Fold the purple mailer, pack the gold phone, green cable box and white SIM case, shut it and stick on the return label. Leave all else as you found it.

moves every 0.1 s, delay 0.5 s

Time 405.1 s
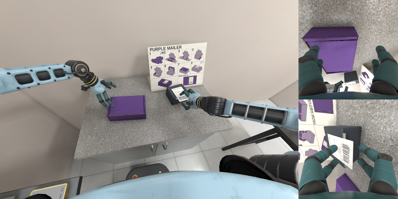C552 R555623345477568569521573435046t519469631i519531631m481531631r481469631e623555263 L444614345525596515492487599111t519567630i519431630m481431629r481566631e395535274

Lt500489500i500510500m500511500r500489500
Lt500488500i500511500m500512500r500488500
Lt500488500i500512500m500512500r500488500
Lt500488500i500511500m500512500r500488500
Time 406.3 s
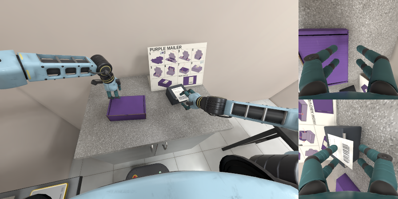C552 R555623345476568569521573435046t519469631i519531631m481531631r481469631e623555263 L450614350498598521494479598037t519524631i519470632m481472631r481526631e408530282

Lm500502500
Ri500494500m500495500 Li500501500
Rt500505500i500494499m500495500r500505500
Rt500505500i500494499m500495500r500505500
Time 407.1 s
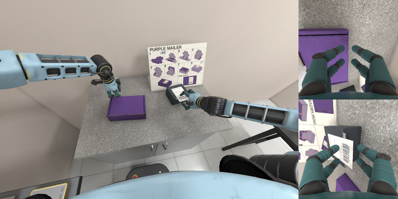C552 R555623345476568569521573435037t519473631i519527632m481527631r481472631e623555262 L450614350498598521494479598014t519515631i519485631m481484631r481515631e407530282

Rt500504500i500495500m500495500r500505500
Rt500504500i500495500m500495500r500505500
Rt500504500i500495500m500495500r500505500
Rt500504500i500495500m500495500r500505500
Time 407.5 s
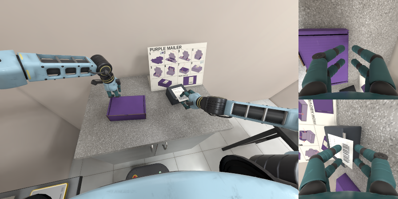C552 R555623345476568569521573435026t519479631i519520631m481521631r481478631e623555262 L450614350498598521494479598014t519515631i519485631m481485631r481515631e407530282

Rt500504500i500495500m500495500r500505500
Rt500504500i500495500m500495500r500505500
Rt500504500i500495500m500495500r500505500
Rt500504500i500495500m500495500r500505500
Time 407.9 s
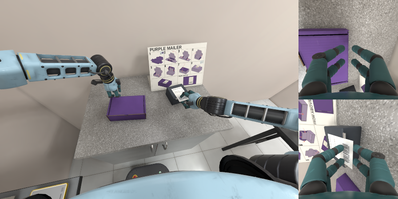C552 R555623345476568569521573435015t519484631i519515631m481516631r481483631e623555262 L450614350498598521494479598014t519515631i519485631m481485631r481515631e407530282

Rt500501500i500497500m500497500r500501500
Rt500503498i500495497m500495497r500505497
Rt500506497i500490495m500491495r500511495
Rt500508496i500488493m500488494r500514493
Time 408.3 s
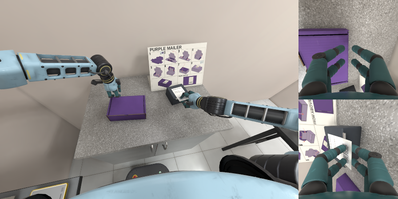C552 R555623345476568569521573435005t519489631i519510631m481510631r481489631e623555262 L450614350498598521494479598014t519515631i519485631m481485631r481515631e407530282

R499500499i500489495m500490495
R499496499i500490495
R499485499
R499473499
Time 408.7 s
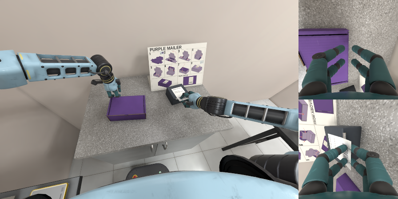C552 R555622345476568569521573435001t519490631i519507632m481508631r481490631e623555263 L450614350498598521494479598014t519515631i519485631m481485631r481515631e407530282

R499464498
R499458498
R498455503i500492496r500510495
R495452509
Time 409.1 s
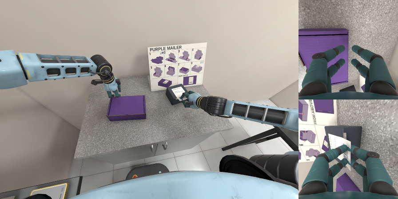C552 R555622345476568570521573436000t519492630i519505630m481506630r481492630e623555262 L450614350498598521494479598014t519515631i519485631m481485631r481515631e408530282

R490450512
R478455509500501500500
R456469500500503500500
R434485492500505500500
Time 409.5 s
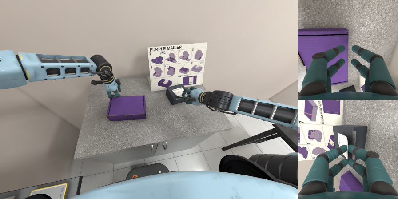C552 R555613345477568569521573435000t519492630i519504630m481505630r481493630e624555259 L450614349498598521494479598014t519515631i519485631m481485631r481515631e407530282

R419496486501507500500
R412501483501508500500
R409503482501508500500e421483588
R408503481501508500500e409486579
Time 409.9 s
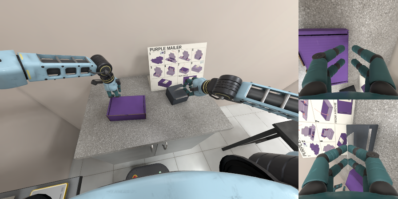C552 R553600348477568569521573435000t519492630i519504630m481505630r481493630e623553261 L450614350498598520494479598014t519515631i519485631m481485631r481515631e407530282

R408504480501508501500e399492566
R408503479501508501500e393496550
R408504479500507501500
R412504479500507501500
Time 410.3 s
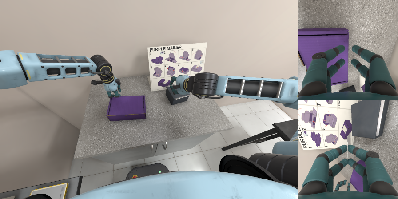C552 R530595346482569571517573434000t519492630i519504630m481505630r481493630e612546284 L450614350498598521494479598014t519515631i519485631m481485631r481515631e407530282

R420503481500506501500
R436503484500505501500
R460501489
hold
